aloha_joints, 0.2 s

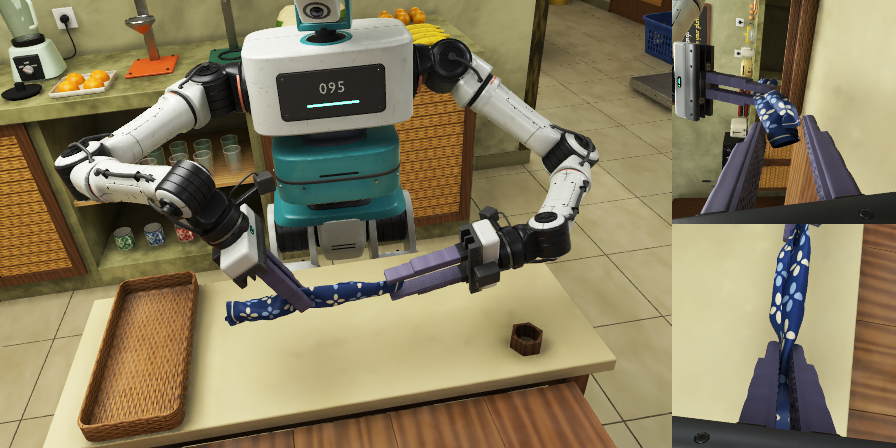R joints 81 40 -72 92 105 -81 -46, 490 -88 125, -5 50 -87, 100 10 0, 10. L joints 37 48 -45 96 133 -53 -152, 477 62 124, 9 -98 -17, -28 14 -95, 37. Torso joints 280. Base. Camera 1141 -35 694, -83 2 -55, 7 99 -8
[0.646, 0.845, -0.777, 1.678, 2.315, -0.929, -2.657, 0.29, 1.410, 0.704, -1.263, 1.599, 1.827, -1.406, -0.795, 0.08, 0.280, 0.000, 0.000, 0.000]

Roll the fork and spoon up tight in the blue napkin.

[0.646, 0.845, -0.777, 1.678, 2.316, -0.929, -2.658, 0.06, 1.410, 0.705, -1.263, 1.599, 1.827, -1.406, -0.795, 0.05, 0.280, 0.000, 0.000, 0.000]
